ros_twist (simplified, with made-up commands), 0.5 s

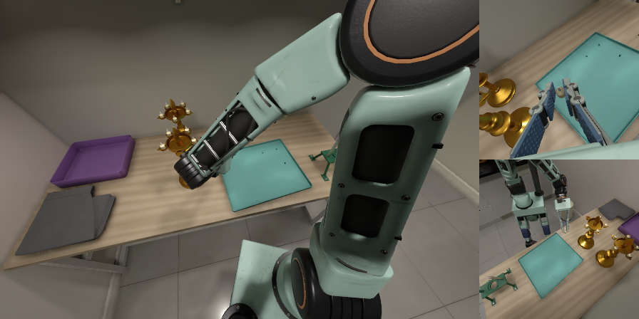R 382 286 1028, 75 -2 -66, -3 -100 0, 17. Base. Camera -6 151 1504, 61 13 -78, 21 -98 0

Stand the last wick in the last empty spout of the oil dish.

twist: {linear: {x: -0.068, y: 0.206, z: 0.098}, angular: {x: 0.00, y: 0.01, z: 0.52}}
gripper: {position: 0.015}
cmd_vel: {linear: {x: 0.000, y: 0.000}, angular: {z: 0.000}}
